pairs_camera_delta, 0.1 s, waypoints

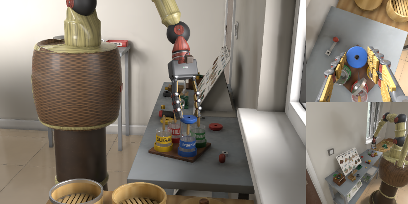R 119 35 1431, 11 99 -13, -96 8 -27, 54. Camera 603, 1 -96 -29

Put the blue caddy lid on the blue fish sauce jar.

position x=-1 y=+32 z=+8 rotation rx=-0.1 ry=+0.2 rz=+0.0 grip=-10
